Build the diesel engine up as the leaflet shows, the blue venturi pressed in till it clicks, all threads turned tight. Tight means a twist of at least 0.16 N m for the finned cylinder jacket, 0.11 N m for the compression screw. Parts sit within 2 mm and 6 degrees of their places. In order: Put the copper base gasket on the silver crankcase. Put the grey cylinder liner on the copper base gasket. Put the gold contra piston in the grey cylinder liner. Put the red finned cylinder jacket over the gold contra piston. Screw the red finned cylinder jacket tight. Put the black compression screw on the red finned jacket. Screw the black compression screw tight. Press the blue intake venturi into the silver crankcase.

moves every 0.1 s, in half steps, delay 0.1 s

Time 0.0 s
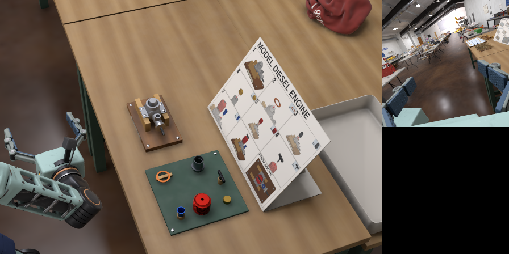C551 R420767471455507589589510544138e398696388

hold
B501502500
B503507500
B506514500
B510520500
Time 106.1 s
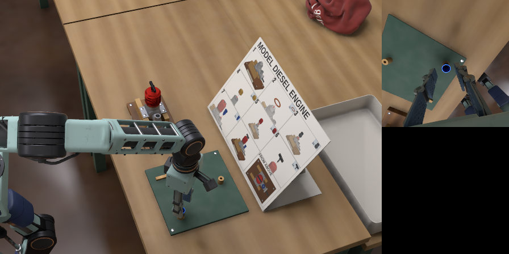C551 R508828453500600500457500410044e437719423

R496528499
R498528501
R498522501
R498512501
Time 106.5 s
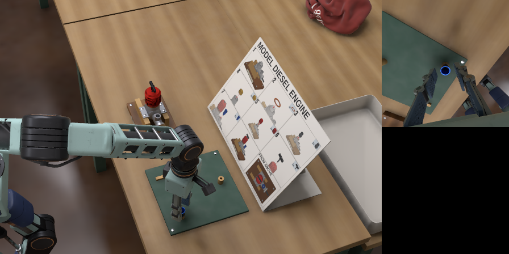C551 R507834453500600500457500410044e438721422

R500504500
hold
R500500500500500500468
hold
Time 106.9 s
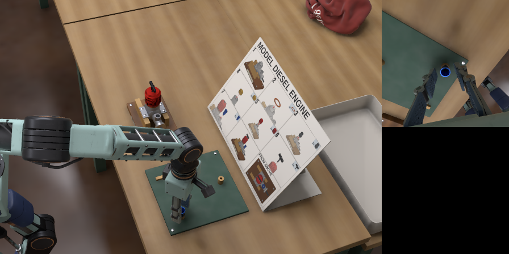C551 R507835453500600500457500410044e438721422

hold
hold
hold
hold
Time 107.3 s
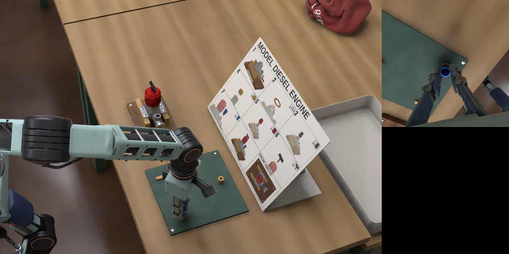C551 R507835453500600500457500410020e438721422

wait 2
R500488500
R501476502
R496462517500504500500
R493458535500510500500
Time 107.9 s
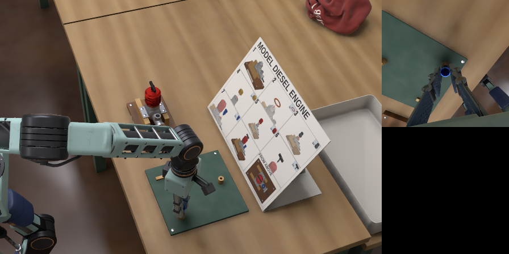C551 R507831454500600500456500410020e437719423

R486458566500518500500e495470530
R483462587500526500500e501470543
R481468600498528501500e504472555
R478472607501530502500
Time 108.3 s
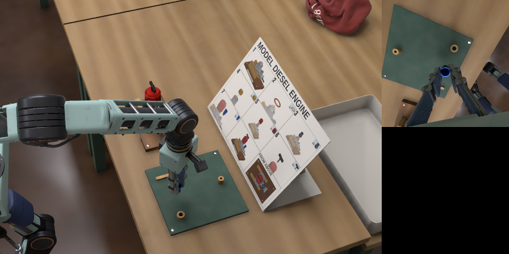C551 R504823469501600500443500418020e436714429

R479476603501530502500
R479476603502530499500
R477480603502528499500
R478482605500530500500
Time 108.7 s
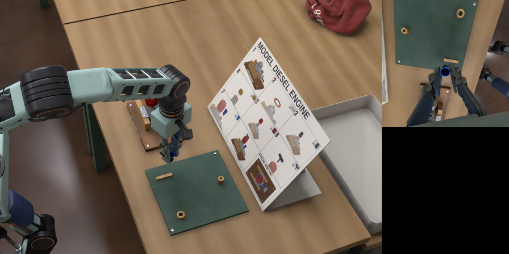C551 R499817494501600500425500434020e438708445

R478484607501530502500
R479486603500530500500
R480490596502528499500
R481492592502526499500
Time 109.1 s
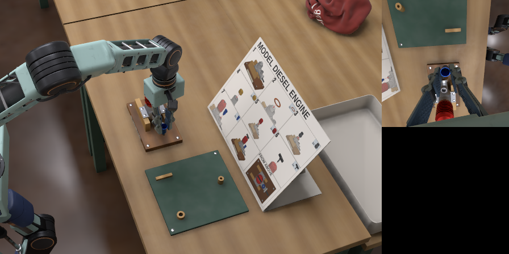C551 R494814516500600499412500453020e440707460

R483496579502522499500
R488502559500516500500
R493506537500510500500
R495508520502506499500
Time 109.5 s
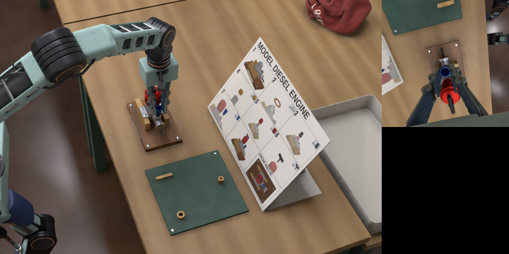C551 R492814529500600499407500464020e441708467

R498506509
hold
hold
R501502498
R499506498
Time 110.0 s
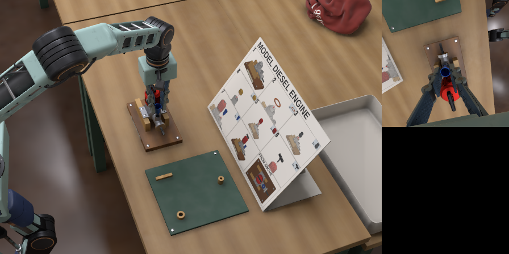C551 R491815531501600500406501466020e441708469

R500510500
R500514500
R500514500
R500514500
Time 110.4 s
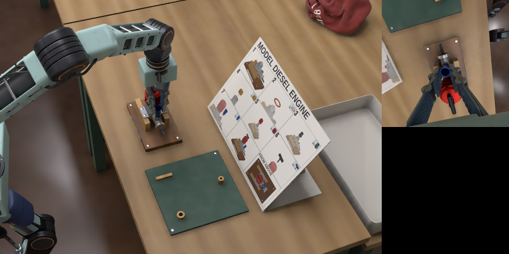C551 R491818531501600500406501466020e442709469

R500510500
R500508500
hold
hold
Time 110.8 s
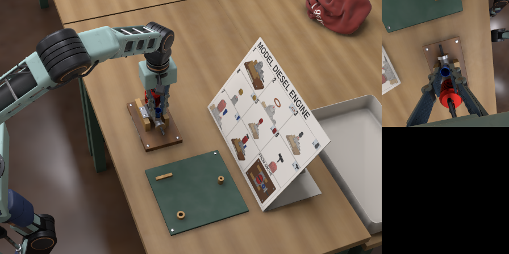C551 R491820531501600500406501466020e443710469

hold
R500506500
R500512500
R500516500
R500520500
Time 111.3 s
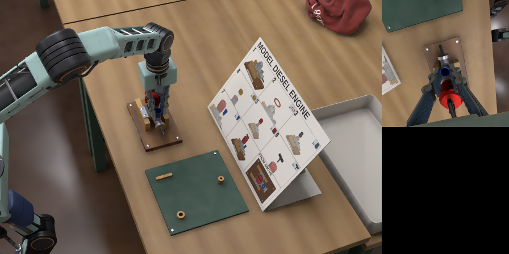C551 R491820531501600500406501466020e443710470

R500522500
R500520500
hold
hold
R500512500
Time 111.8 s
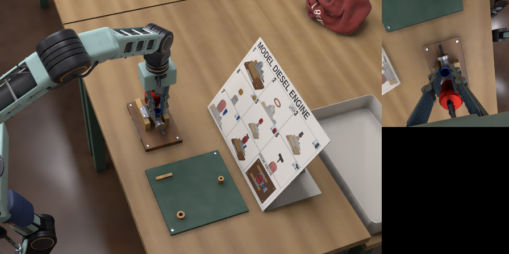C551 R491821531501600501406501466020e443710470

R500506500
R500498500
R500494500e503502497
R500492500e503502497
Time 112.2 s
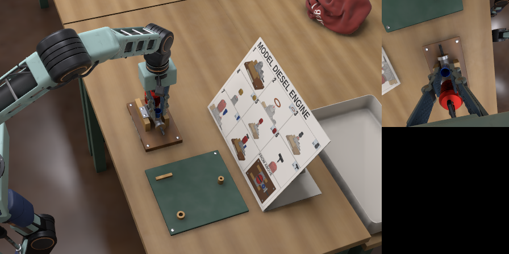C551 R491821531501600500406501466020e443710469

R500490500e502500499
hold
hold
R500492500
R500494500500500500517
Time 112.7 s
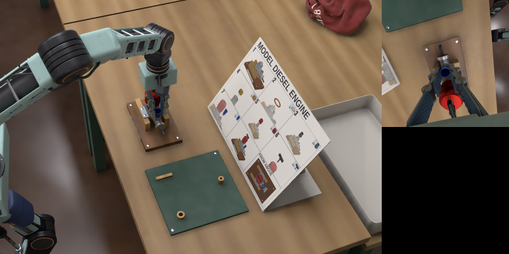C551 R491821531500600500406500466020e443711469

R500496500
hold
hold
R499500498
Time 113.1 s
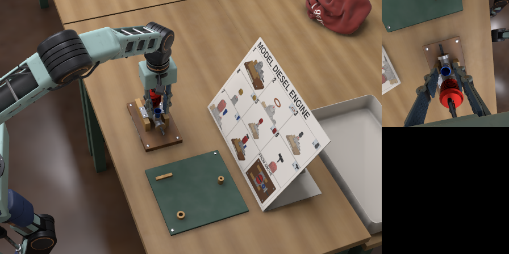C551 R491820531500600500406501466037e443710469

R499486498
R498470499
R493454487503502495500
R487442474505502488500
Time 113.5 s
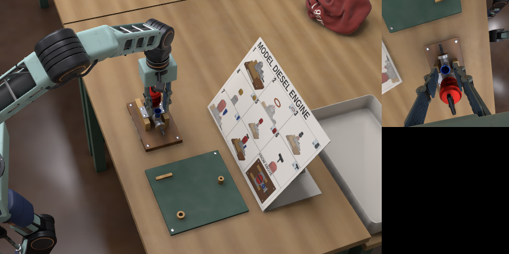C551 R491814530502600501406502466037e440707467

R478432456511500480500
R470428442516498475500
R467436436516500473500e380426436
R470446442514500476500e384444450
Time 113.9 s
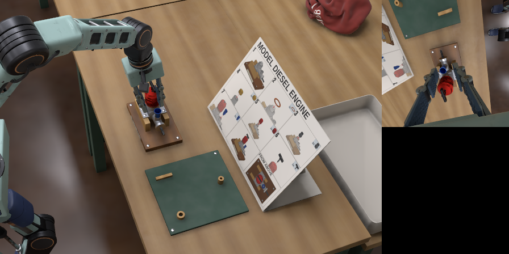C551 R485800518520597511408522467037e418690455

R477460450511500480500e398460465
R480474462509500485500e426476476
R490490476506500490500e458488482
R494500485503500495500e480496487
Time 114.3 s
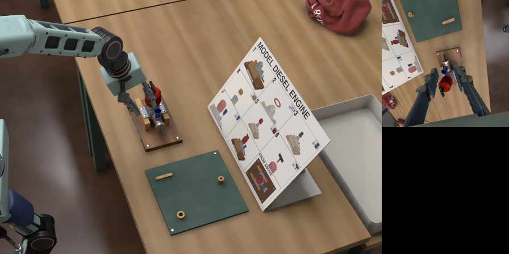C551 R480794510532593518412536469037e400684450

R497502495
R499500498500500500500
hold
hold
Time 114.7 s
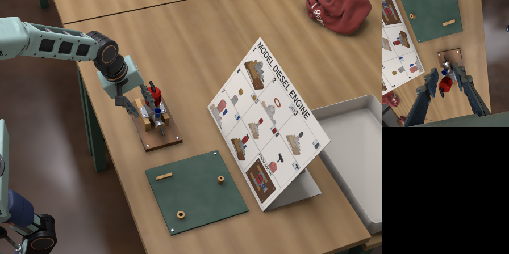C551 R480794509533593518412537469037e399684449

hold
hold
hold
hold
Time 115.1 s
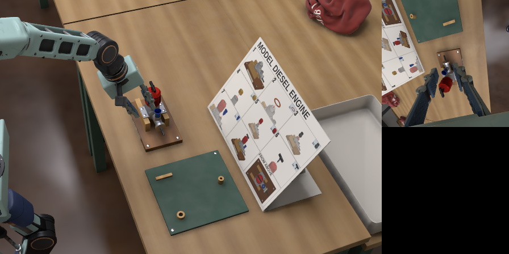C551 R480794509533593518412537469037e399684449

hold
hold
hold
hold
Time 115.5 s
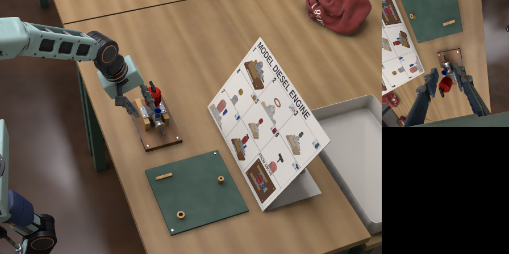C551 R480794509533593518412537469037e399684449

done
